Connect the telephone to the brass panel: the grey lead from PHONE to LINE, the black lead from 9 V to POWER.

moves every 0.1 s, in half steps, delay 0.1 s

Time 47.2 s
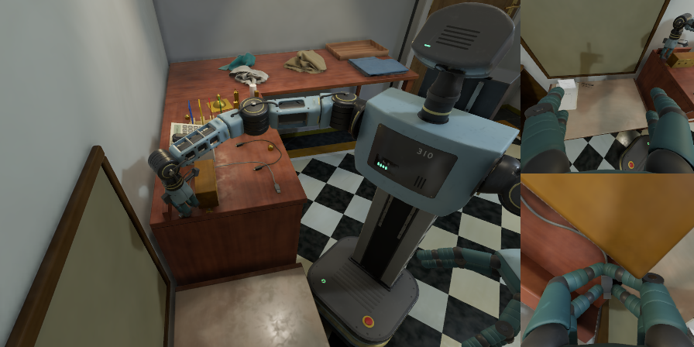C542 R437674406506599514579504438000t519491626i519502623m481513629r481487629e496609442 L572607300417556499495494600112t519566631i519434631m481434631r481566631e666635298

Rt500487505i500518507m500504501r500497501
Rt500494503i500509504m500496499r500504499
Rt500510495i500487493m500479489r500521489
Rt500524487i500468479m500466478r500535478
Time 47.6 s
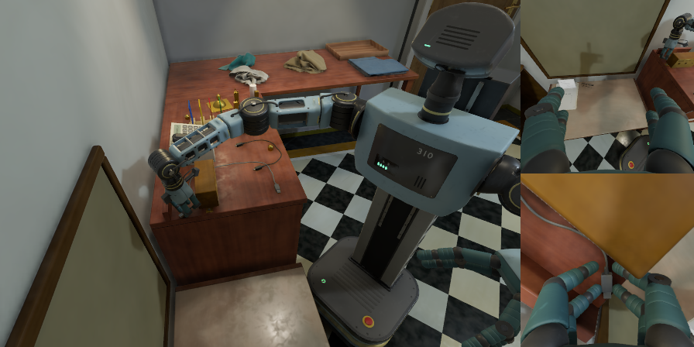C542 R437674406506599514579504438016t519482630i519514628m481514629r481485629e496609442 L572607300417556499495494600112t519566631i519434631m481434631r481566631e666635298

Rt500522488i500470480m500466477r500534477
Rt500511494i500484489m500469480r500531480
Rt500505498i500493496m500477487r500523487
Rt500499501i500501501m500485493r500515493
Rt500492504i500510505m500494498r500506498
Rt500487505i500517507m500503501r500497501
Rt500494502i500508503m500496498r500504498
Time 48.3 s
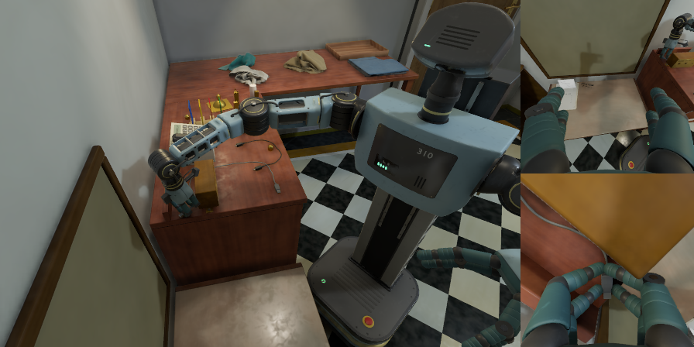C542 R437674406506599514579504438000t519489627i519504624m481513629r481486629e496609442 L572607300417556499495494600112t519566631i519434631m481434631r481566631e666635298

Rt500510495i500487493m500479490r500521490
Rt500524487i500468479m500466478r500535478
Rt500522488m500466477r500534477
Rt500511494i500484489m500469480r500531480
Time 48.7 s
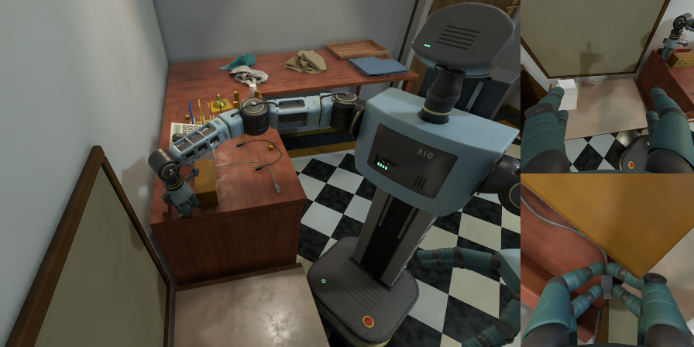C542 R437674406506599514579504438000t519491625i519502623m481513629r481487629e496609442 L572607300417556499495494600112t519566631i519434631m481434631r481566631e666635298

Rt500505498i500493496m500477487r500523487
Rt500499501i500501501m500485493r500515493
Rt500493504i500510505m500494498r500506498
Rt500487505i500518507m500503501r500496501
Rt500492503i500512505m500499500r500501500
Rt500508496i500490495m500482492r500518492
